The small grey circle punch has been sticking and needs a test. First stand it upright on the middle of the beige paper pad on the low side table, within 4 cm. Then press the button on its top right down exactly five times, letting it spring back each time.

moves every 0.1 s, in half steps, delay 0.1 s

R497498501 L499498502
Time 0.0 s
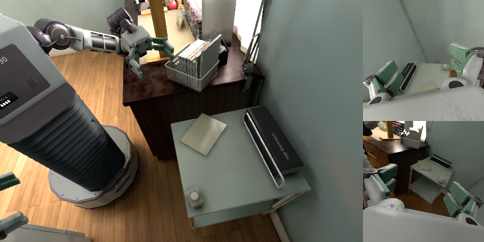C553 R386614279574532559562504421112e244579249 L476583369559524423420505440112e409631485

R497492501 L499492502
R499480502e503488499 L499480502e503482499
R499464502e503470499 L499464502e500466500
R499450502e503458499 L498448503e500452500
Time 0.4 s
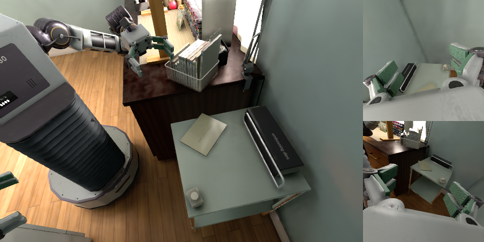C553 R386610279574532560562504421112e244575249 L476579369559524423420506440112e410628485

R497442501e500454500 L496442502e507446500
R497446501e501458498 L497446501e507450500
R497452501e501462498 L499452502e503454499
R499454502e503462499 L499456502e500456500
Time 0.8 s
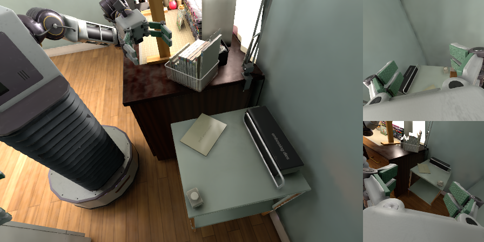C553 R385600279574532559561504421112e243565249 L476568369559525423420506440112e411618485

R499456502e503460499 L499456502e500458500
R496458502e503462499 L497456501e501458498
R497458501e501462498 L497458501e498458499
R499466502e504464498 L497466501e493464500
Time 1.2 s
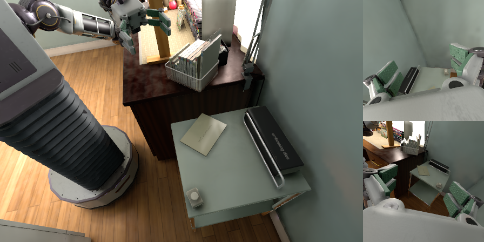C553 R385592279574532559561504421112e243559249 L476561369559525423420505440112e410611485

R499484502
hold
hold
hold
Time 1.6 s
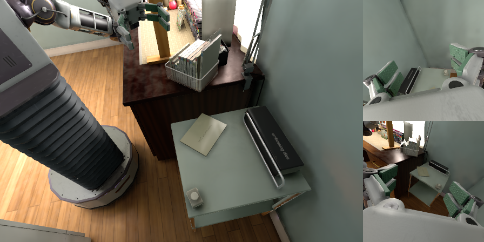C553 R386590279574532560562504421112e244554249 L476558369559525423420505440112e409607485

hold
L503518488503500502469
L508544470507502504500
L512568456510502506500
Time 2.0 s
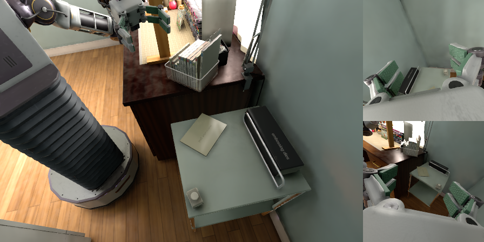C553 R386589279574532559562504421112e244554249 L477562366559527424420506441098e410606484

L514580450514504508500
L514584445514504511500
L513586443514504511500
L513586443516504512500
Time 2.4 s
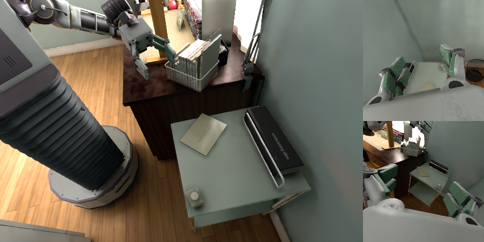C553 R386589279574532559562504421112e244554249 L480580354555539426418506443081e415606479

L512586444519506511500
L512586444521506512500
L513588443520506514500
L513588443520506514500
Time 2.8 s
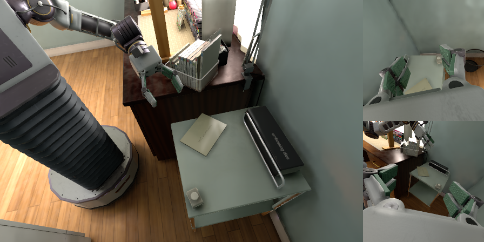C553 R386589279574532559561504421112e244553249 L483599342548553430415506447081e421609468

L514586445520506514500
L514586445518506513500
L512586444518506513500
L513586443520504514500
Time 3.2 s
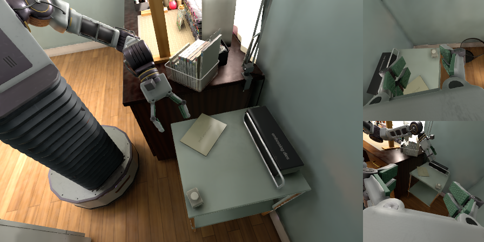C553 R386589279574532559561504421112e244553249 L487618330539567437413505452081e425612454

L513586443520504514500
L515586444518506513500
L514586445516506512500e504508414
L514584445516506512500
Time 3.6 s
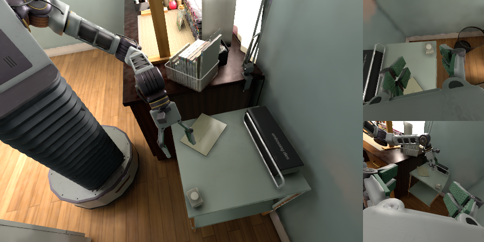C553 R386589279574532559561504421112e244553249 L490634320531577444411503455081e427613442

L512586444516504512500
L514582445513504510500
L512576449511504509500
L510562459509502505500
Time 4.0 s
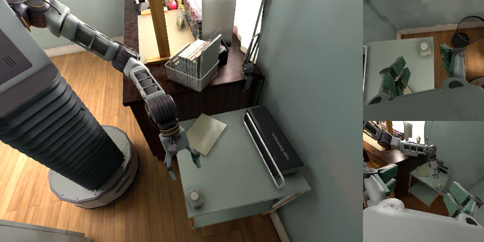C553 R386589279574532559561504421112e244553249 L493653308523585452409501459081e428613424

L507548469507502504500
L503526483
hold
hold
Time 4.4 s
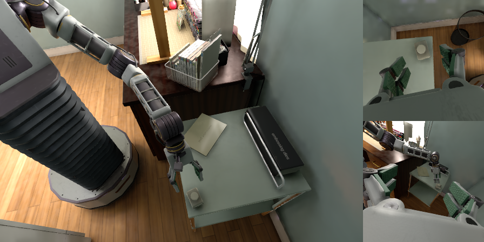C553 R386589279574532559562504421112e244553249 L494662302520588456408500460081e428611413

hold
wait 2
L501496503
L501494503
hold
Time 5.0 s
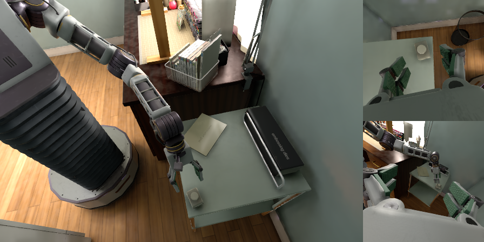C553 R386589279574532560562504421112e244553249 L494661302520587456408500460081e428611413

hold
hold
L504518493
L508540482
L508554475
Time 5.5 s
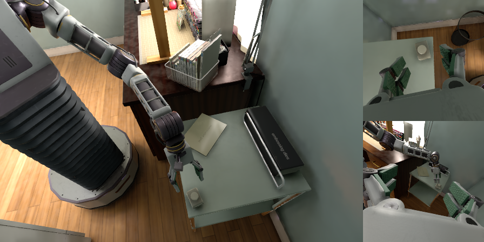C553 R386589279574532559562504421112e244553249 L495664301520587456408500460081e427610410

L511556474
L511554474500502500500
L512550477
L508540482
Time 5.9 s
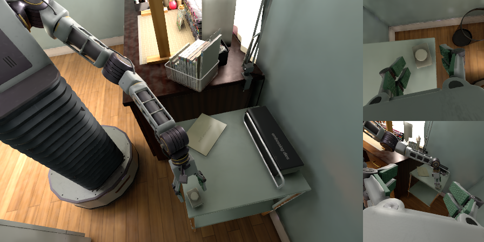C553 R386589279574532559562504421112e244553249 L497676295519588456408500461081e425607398

L505532487
L502514492
hold
hold
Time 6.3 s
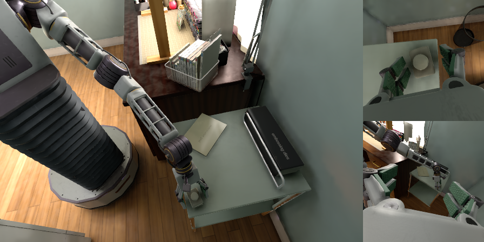C553 R386589279574532560562504421112e244553249 L499682292519588455408500461081e423604391

L499496506
hold
hold
hold
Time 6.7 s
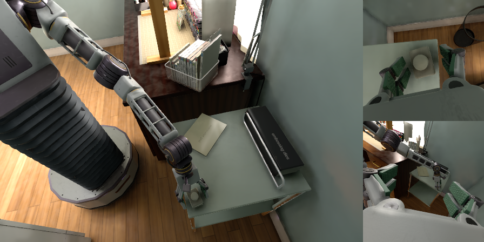C553 R386589279574532559562504421112e244553249 L499682292519588456408500461081e423604391

L495496504
hold
L497496505
hold
hold
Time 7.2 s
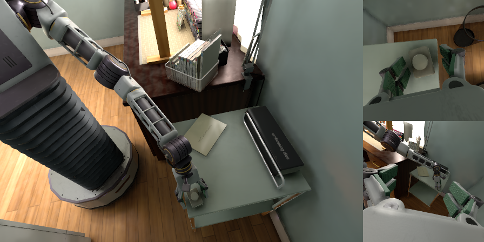C553 R386589279574532560562504421112e244553249 L499682292519588456408500461081e423604392

L498496503500500500460
L498494503500500500460
L498494503500500500460
L498496503500500500460
L498496503500500500460
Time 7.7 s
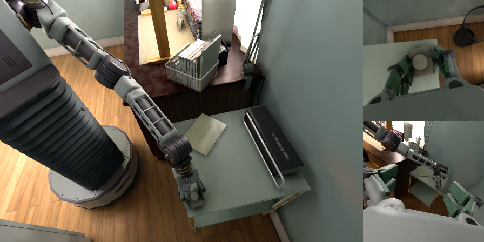C553 R386589279574532560562504421112e244553249 L499682292519588456408500461044e423604392

L498496503498500499490
L499482509498500499490
L501458517500498500490
L505442535502494501500e514516548
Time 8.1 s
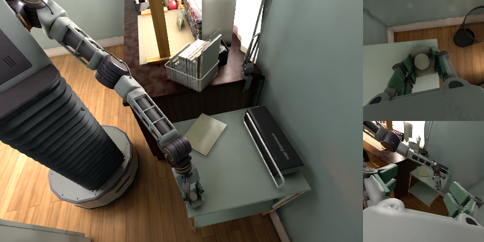C553 R386589279574532560562504421112e244553249 L499680293520587455408500460045e425606396

L507446558502484504500
L513462573503472507500
L514480574505466508500
L513492568507462509500
